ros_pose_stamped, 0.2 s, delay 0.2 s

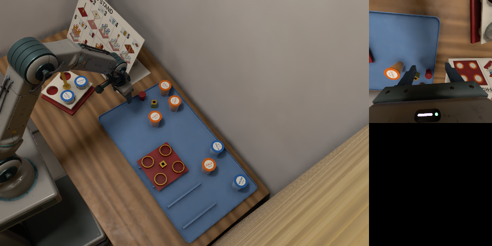R 555 138 130, 10 3 -99, -26 97 0, 75. Base. Camera 262 -564 1330, 33 34 -88, 84 -52 12
pose: {position: {x: 0.5552, y: 0.1378, z: 0.1296}, orientation: {x: -0.130, y: 0.990, z: 0.009, w: 0.052}}
gripper: {position: 0.0750}
base: {forward: 0.0000, left: 0.0000, turn_left: 0.000}

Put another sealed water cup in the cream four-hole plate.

pose: {position: {x: 0.6133, y: 0.0520, z: 0.1260}, orientation: {x: -0.071, y: 0.994, z: 0.008, w: 0.082}}
base: {forward: 0.0000, left: 0.0000, turn_left: 0.001}
